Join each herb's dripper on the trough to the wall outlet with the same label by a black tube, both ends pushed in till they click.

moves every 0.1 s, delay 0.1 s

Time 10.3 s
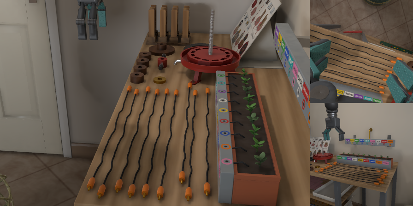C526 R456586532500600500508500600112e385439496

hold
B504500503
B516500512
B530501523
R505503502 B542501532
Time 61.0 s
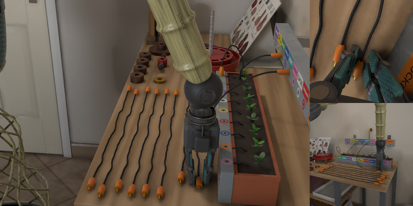C526 R526655463500600500600500496023e471491461

R500503500500500500490
R499503500500500500490
R500503500500500500482
hold
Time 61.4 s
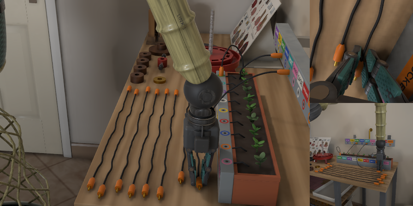C526 R526656463501600500600499496013e471491461

hold
hold
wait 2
R499487500
R498469500501500500500
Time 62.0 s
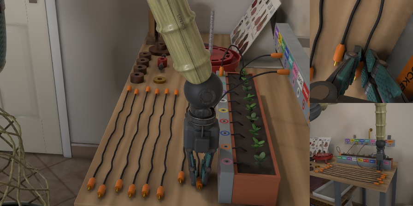C526 R526656463500600500600500496013e471491461

R496449502
R495438502502501500500e469457491
R496434504502501501500e464457487
R497436506504502501500e463461486
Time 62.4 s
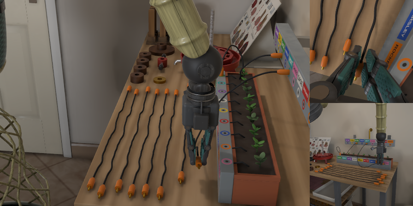C526 R525637463501600502600499495013e462476459

R499438514507505500500e463465485
R502441525510508499500e464472481
R506453540515513496500
R510466552519519494500
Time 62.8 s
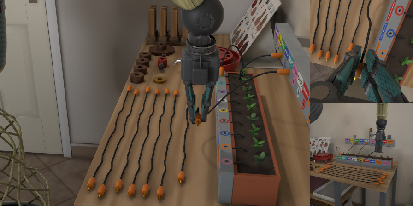C526 R524610469503599511599499488013e446461452

R514479559522522491500
R516488562522524488500
R516491561521524486500
R514491559519523486500
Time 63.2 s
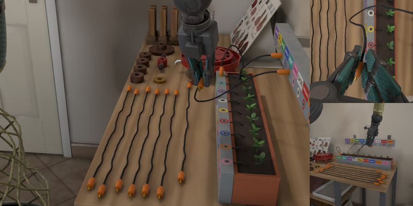C526 R530600493522591535590494458013e439460444

R513492556518521486500
R513492553516520486500
R513493549515518487500e517530485
R512493547515517487500e522534489
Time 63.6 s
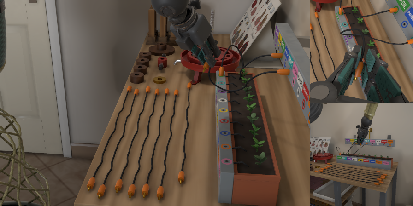C526 R536596516552573544571492430013e442467438

R511493547514516486500
R511493547513515485500
R511493546512514485500e535538512
R511494545511514485500e537534524
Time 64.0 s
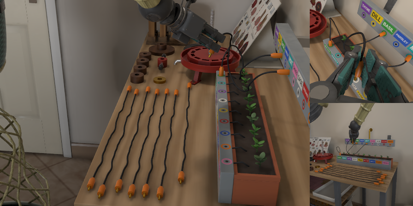C526 R541593536574552542551496414013e453480437

R511497544510513484500e539534535
R510503543509513483500
R509516537507512483500
R508531528506511485500
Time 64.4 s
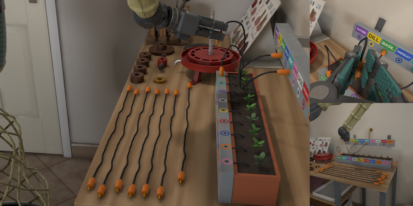C526 R546592554591529531533499405013e469494451

R507545518505509486500e534557541
R505554510503507488500e528560537
R503552504502505490500e521555530
R501543501501504493500
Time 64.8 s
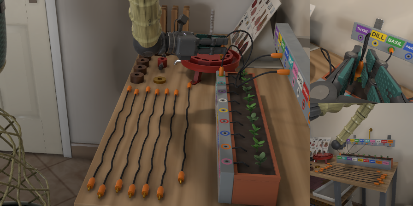C526 R549609563598509520520500402013e483517469

R500530501501503496500
R500520501501502497500
R500509501
hold
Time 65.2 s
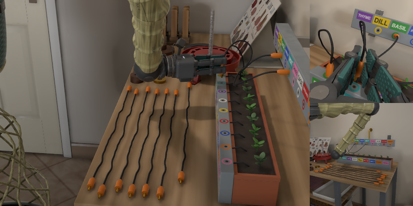C526 R550623563599500515515500401013e488532475

hold
hold
R500500500
R500502499
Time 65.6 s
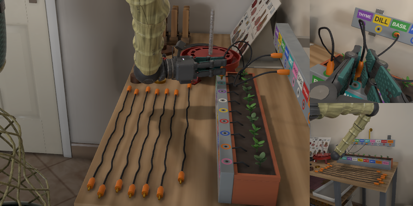C526 R550624563599500515515500401013e488533476

R500506498499500500500
R500508497
R500507499
R500506500
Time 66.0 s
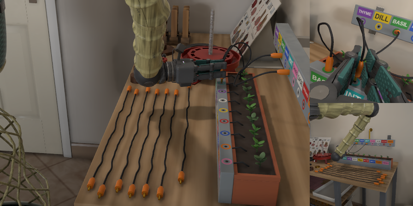C526 R550626562599500515515500401013e488534476

R499506500
R499506500
hold
hold
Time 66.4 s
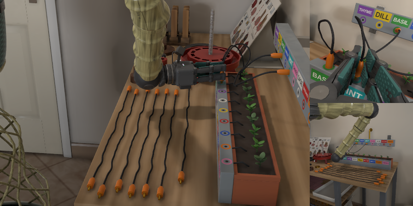C526 R550628562599499515515500401013e488536476

hold
R500508500
R500512500
R500516500
R500519500
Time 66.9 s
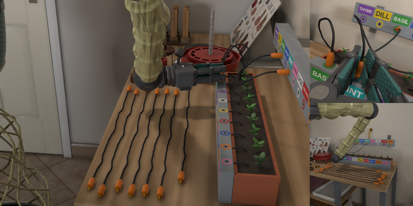C526 R550629562599498515515499401013e488538477

R500521500
R501522500e501507503
Re501504504
R500514500
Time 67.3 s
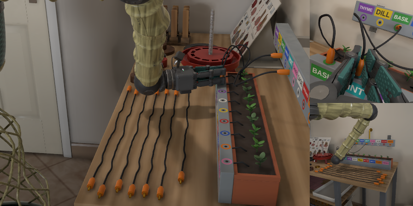C526 R550631562599497515515500401013e489540478

R500507500
R500500500
R500499500
R499499500
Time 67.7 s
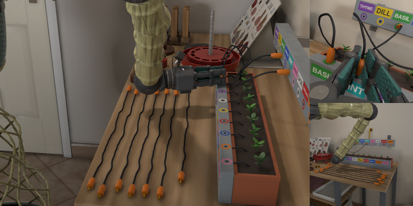C526 R550631562599499515515500401013e489539478

hold
hold
R500500500500500500500
hold
hold
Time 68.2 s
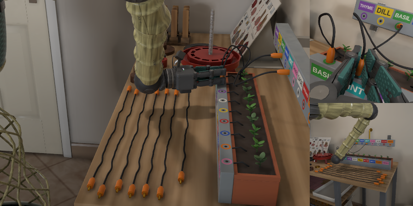C526 R550631562599499515515500401013e489539478

hold
R500500500500500500513
hold
hold
hold
